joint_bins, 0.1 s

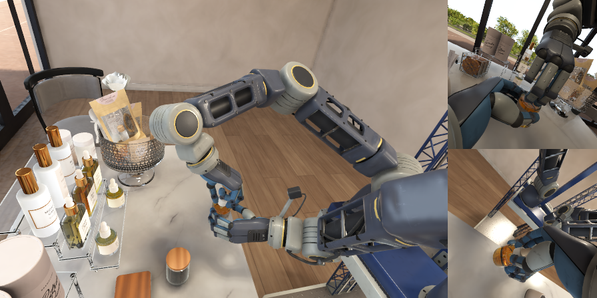R joints 40 61 75 78 -32 109 -133, 653 -160 139, 0 0 -100, -98 22 0, 13, tips 14 27 103, 19 52 104, 3 53 104, -8 34 53. L joints 4 44 40 136 4 -72 55, 652 -155 113, 40 -89 -23, -91 -41 0, 34, tips 13 -14 105, 17 -60 105, 3 -61 106, -11 -58 101. Torso joints 542. Camera 790 211 539, -26 -79 -55, -96 23 13

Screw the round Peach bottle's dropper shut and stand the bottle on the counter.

132 126 126 130 136 119 142 1 127 125 130 128 130 129 128 130 129 128 128 127 128 128 128 128 128 128 128 59 128 128 128 128 128 128 128 128 128 128 128 128 128
